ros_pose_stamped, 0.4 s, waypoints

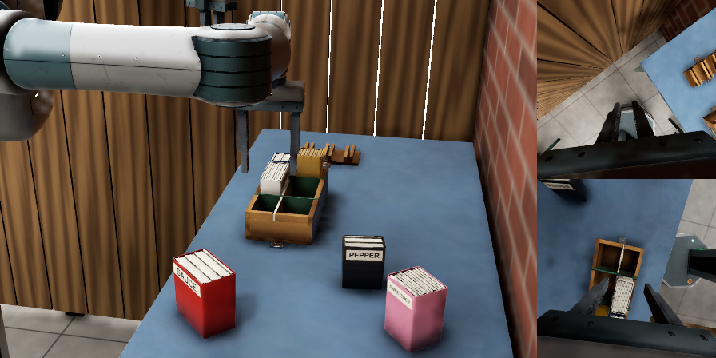R 548 -66 114, 1 0 -100, -98 21 -1, 81. L 450 452 207, 0 0 -100, 72 -69 0, 26. Base. Camera 444 -1301 627, 8 91 -40, 100 -8 0
right_pose: {position: {x: 0.5483, y: -0.0658, z: 0.1135}, orientation: {x: -0.628, y: 0.778, z: -0.002, w: 0.002}}
right_gripper: {position: 0.0814}
left_pose: {position: {x: 0.4495, y: 0.4521, z: 0.2074}, orientation: {x: 0.919, y: 0.394, z: -0.002, w: 0.001}}
left_gripper: {position: 0.0262}
base: {forward: 0.0000, left: 0.0000, turn_left: 0.000}

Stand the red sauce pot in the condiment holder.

right_pose: {position: {x: 0.4904, y: -0.2211, z: 0.1262}, orientation: {x: -0.755, y: 0.656, z: 0.000, w: 0.000}}
left_pose: {position: {x: 0.4494, y: 0.4511, z: 0.2080}, orientation: {x: 0.919, y: 0.394, z: -0.001, w: 0.001}}
base: {forward: 0.0000, left: 0.0000, turn_left: 0.001}
